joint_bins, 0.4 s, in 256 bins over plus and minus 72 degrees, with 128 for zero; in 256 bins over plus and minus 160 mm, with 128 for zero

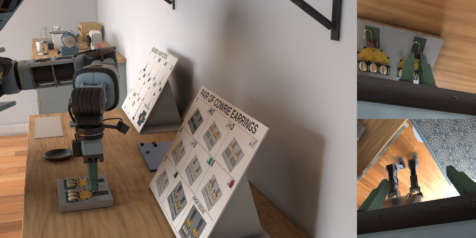R joints 149 52 -76 135 -50 102 -90, 289 -198 252, 0 0 -100, 0 -100 0, 110. L joints 126 22 -98 102 -85 83 -72, 474 52 49, 0 0 -100, 48 -88 0, 10. Torso joints 378. Base. Camera 982 -1059 530, -24 94 -26, 97 25 -2

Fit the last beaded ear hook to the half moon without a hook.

128 128 128 128 128 128 128 255 127 128 127 128 127 127 128 18 128 128 128 128
